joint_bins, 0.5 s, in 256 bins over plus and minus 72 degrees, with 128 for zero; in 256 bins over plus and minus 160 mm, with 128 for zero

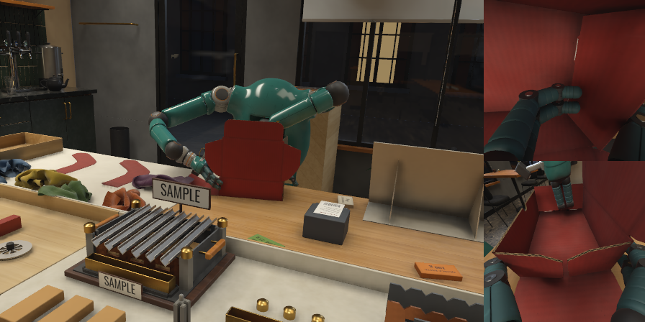R joints 60 68 -48 97 137 -50 7, 485 -114 44, -1 90 -43, 100 2 0, 126, tips 0 -86 137, 12 87 137, -12 86 139. L joints 124 41 -106 103 87 -70 3, 491 71 27, 17 18 -97, -11 98 16, 66, tips 0 97 131, 12 14 125, -12 14 124. Torso joints 402. Base. Camera 1936 220 530, -95 -18 -26, -19 98 4

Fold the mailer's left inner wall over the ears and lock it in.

128 128 128 128 128 128 128 255 128 128 128 128 128 128 128 126 129 132 111 116 125 109 111 155 95 128 121 132 128 129 127 128 128 129 128 128 128 128
